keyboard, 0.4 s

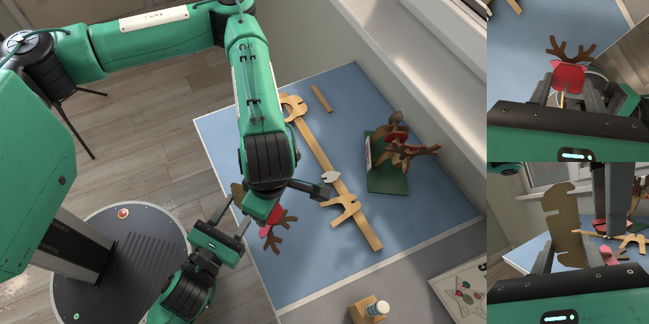R -44 670 256, 50 1 86, 86 -1 -50, 45. L 15 641 235, 2 100 -3, -50 -1 -87, 49. Base. Camera 798, -5 88 48, 100 6 0

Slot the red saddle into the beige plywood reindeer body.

R> x10 L> a7 r1 w3 x10
